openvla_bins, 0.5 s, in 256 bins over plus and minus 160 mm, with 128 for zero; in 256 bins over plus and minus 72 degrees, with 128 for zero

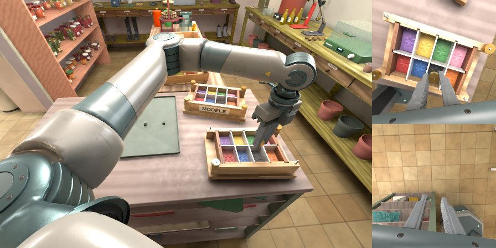R 697 91 483, 0 71 71, -10 71 -70, 35. L 257 61 565, 0 71 70, 90 -30 31, 25. Base. Head 34 45. Camera 1409, 0 -71 -71

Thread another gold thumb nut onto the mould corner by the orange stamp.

128 128 128 128 128 128 69 199 150 104 128 118 119 1 128 128 128 128 128
